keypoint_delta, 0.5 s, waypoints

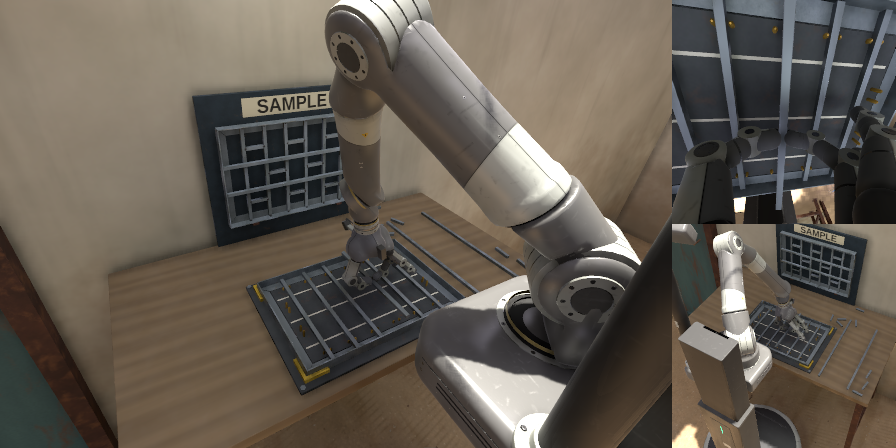R 117 629 725, 17 98 5, 85 -18 50, 3, tips 0 -16 157, 30 95 176, 0 11 160, -30 108 170. Base. Camera 680, 2 53 85, 100 -3 0

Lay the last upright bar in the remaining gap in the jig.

R498513500504499503496500499t500513492i500501500m500478485r500500500 B500500500
